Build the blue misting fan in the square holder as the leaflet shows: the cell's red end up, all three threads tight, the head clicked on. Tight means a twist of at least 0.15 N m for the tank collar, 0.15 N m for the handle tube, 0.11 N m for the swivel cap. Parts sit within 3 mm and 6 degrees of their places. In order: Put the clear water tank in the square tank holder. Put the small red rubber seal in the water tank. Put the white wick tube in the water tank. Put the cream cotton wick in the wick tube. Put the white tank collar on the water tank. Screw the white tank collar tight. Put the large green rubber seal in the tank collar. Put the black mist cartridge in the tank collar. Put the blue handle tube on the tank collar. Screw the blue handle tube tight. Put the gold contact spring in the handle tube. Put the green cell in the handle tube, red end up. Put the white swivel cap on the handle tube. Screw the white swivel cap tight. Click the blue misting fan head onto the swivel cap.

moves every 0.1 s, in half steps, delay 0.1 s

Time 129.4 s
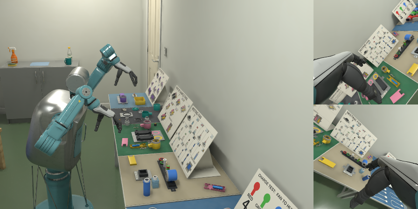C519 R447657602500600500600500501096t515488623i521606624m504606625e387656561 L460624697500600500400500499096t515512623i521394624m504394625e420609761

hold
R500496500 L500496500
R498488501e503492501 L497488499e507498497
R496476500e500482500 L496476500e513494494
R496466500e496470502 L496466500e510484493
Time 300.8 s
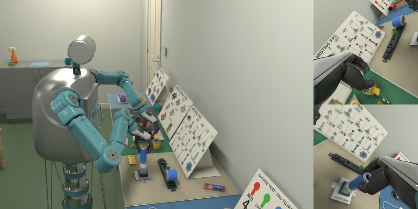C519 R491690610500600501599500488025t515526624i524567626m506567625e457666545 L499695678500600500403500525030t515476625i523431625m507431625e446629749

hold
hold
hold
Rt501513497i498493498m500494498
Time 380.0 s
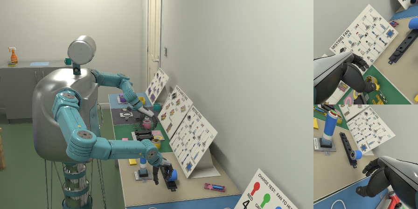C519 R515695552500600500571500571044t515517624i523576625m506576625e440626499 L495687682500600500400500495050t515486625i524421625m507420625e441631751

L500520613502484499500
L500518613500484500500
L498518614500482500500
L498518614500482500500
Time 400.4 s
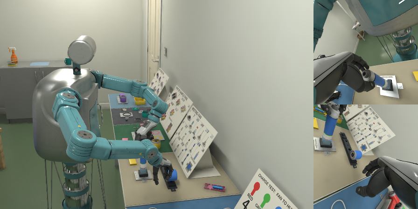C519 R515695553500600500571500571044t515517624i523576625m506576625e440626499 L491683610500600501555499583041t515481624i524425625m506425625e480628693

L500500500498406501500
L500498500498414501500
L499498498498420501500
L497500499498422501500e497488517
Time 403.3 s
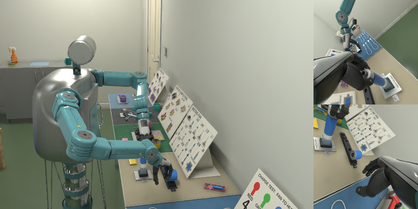C519 R515695552500600500571500571044t515517624i523576625m506576625e440626499 L491683610500600501484499599024t517471623i525433625m506431625e480619703

L501498497498578501500t503463483i496518494m499520492e499550474
L499500498500584500500t503465485i496516495m498519493
L498500501500594500500t503467486i496515495m498518493
L500500500500602500500t502469487m499517493
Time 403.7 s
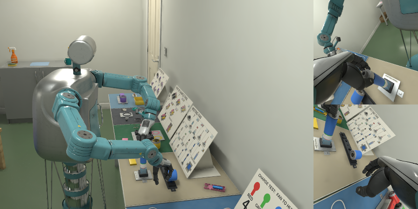C519 R515695553500600500571500571044t515517624i523576625m506576625e440626499 L491683610500600501541499591024t516471623i524433625m506431625e480628695

L499500498500606500500t502470488i498515495
L497500499500606500500t502471489m501516494
L497500499502604499500e490482383
L498500501502578499500
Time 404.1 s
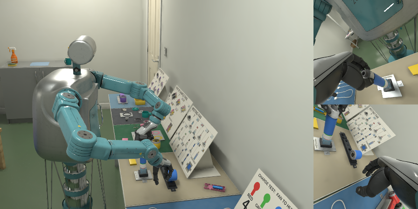C519 R515695552500600500571500571044t515517624i523576625m506576625e440626499 L491683610499600499592501539025t516472624i524433625m506431625e479628673

L500500500502538499500t502472489i498514496
hold
Lt501475491i498512496m499514494
Lt500479493i498510497m499512495
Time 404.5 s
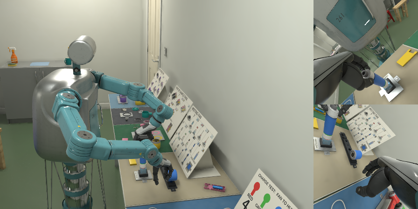C519 R515695553500600500571500571044t515517624i523576625m506576625e440626499 L491683610500600500599500514025t516472623i525433625m506431625e478627667

Lm500513495
Lt500488497i499506499m500507498
Lt500499500i500501500m500501500
L500498500500496500500t501500500i500499500m500499500
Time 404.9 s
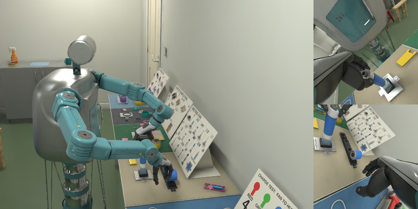C519 R515695552500600500571500571044t515517624i523576625m506576625e440626499 L491683610500600500599500514026t516472624i524433625m506431625e478627667

L500500500500492500500t500501500i500498500m500498500
L500500500500480500500t500501500i500498500m500498500
L498500501500462500500t500502500i500498500m500498500
L500500500500440500500t500507500i500495500m500495500e510506568
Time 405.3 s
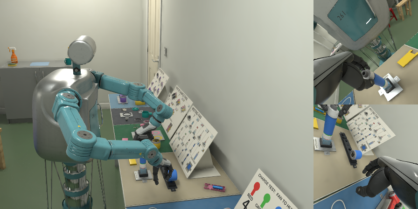C519 R515695552500600500571500571044t515517624i523576625m506576625e440626499 L491683610500600500597500524031t516475624i525430625m506428626e479628672

L500500500500416500500t499506500m500496500
L501500502500402500500m500499500
L501500502498398501500i499499500e499496602
L500500500498400501500
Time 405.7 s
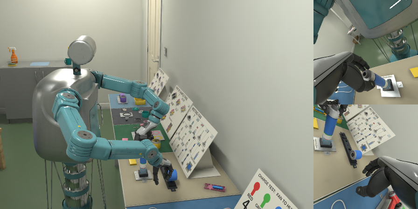C519 R515695553500600500571500571044t515517624i523576625m506576625e440626499 L491683610501600501565499576040t515481624i524426625m506425626e480628692

L500500500498406501500
L500498500498412501500
L500498500498418501500
L500500500498422501500e497484521
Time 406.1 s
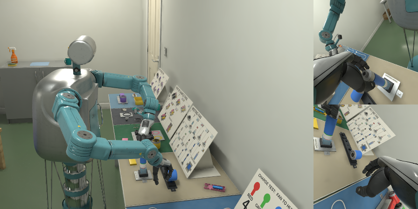C519 R515695553500600500571500571044t515517624i523576625m506576625e440626499 L491683610500600501504499600040t515481624i524425625m506426625e480622703

L498502501500420500500
L500502500500414500500
L501500497499406498500
L501498497499400498500
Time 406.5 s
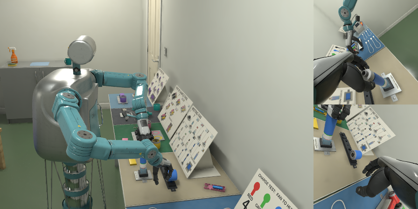C519 R515695553500600500571500571044t515517624i523576625m506576625e440626499 L491683610499600501448499585040t515481624i524425625m506426625e479625702

L502498499499396498500
L502500499499396498500e503530421
L502500499500404500500
L500498500502440499500
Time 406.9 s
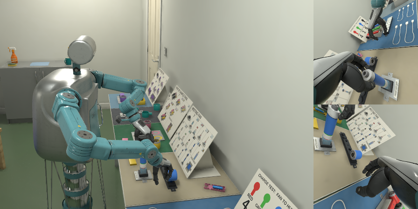C519 R515695552500600500571500571044t515517624i523576625m506576625e440626499 L491683610500600499404500528040t515481624i524425625m506426625e480632688

hold
hold
L501502502
hold
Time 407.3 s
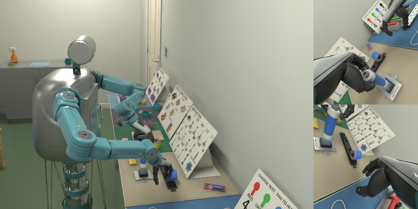C519 R515695553500600500571500571044t515517624i523576625m506576625e440626499 L491682610500600500401500511040t515481624i524425625m506426625e479633685

hold
Lt500497500i500503500m500504500
L500500500500502500500t500491500i500509500m500505500
L500500500500506500500t500490500i500507500m500505500
L500500500500514500500t500496500i500505500m500505500
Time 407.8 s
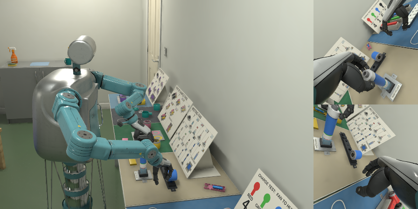C519 R515695552500600500571500571044t515517624i523576625m506576625e440626499 L491683610500600500401500512031t515476624i524430626m506429626e480632686

L500500500500532500500t500502500i500500499m500505500
L500500500500552500500t500492498i500506498m500504498
L500502500500574500500t502474492i499513496m500510495e501476564
L500502500499592503500t504461484i498519494m500515493
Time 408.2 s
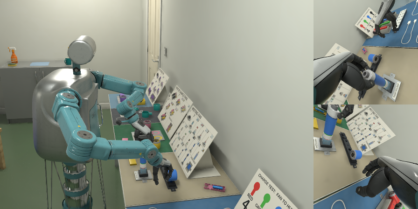C519 R515695552500600500571500571044t515517624i523576625m506576625e440626499 L491683610500600500408500539028t516476624i524432625m506433625e480630694

L500500500499602503500t504458480i497522493m499519492
L498500501498602501500t504459481e497460546
L498500501498594501500m499520491e502446523
L501500502500584500500
